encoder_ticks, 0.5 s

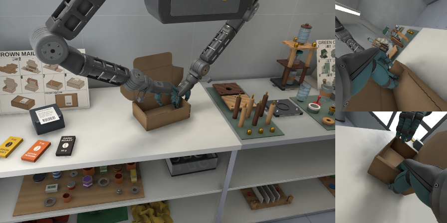R joints 50 34 -129 96 22 -8 11, 180 -79 25, 0 0 -100, -16 99 0, 4, tips 16 45 121, 21 64 124, 4 64 124, -12 65 121. L joints -7 52 -74 113 66 -4 -85, 109 31 120, 29 -37 -88, 18 93 -33, 50, tips 15 -14 125, 21 -79 126, 4 -79 125, -13 -80 122. Torso joints 609. Base. Camera -872 456 762, 77 -33 -55, -37 -93 5
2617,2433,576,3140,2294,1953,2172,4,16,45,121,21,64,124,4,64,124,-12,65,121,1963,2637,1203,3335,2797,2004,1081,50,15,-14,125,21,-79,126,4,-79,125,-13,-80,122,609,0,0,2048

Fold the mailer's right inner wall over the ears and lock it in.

2616,2432,576,3138,2294,1954,2172,0,17,61,114,20,49,119,5,59,121,-12,62,120,1779,2459,1450,3409,2389,1585,1340,50,15,-14,125,21,-79,126,4,-79,125,-13,-80,122,609,0,0,2048
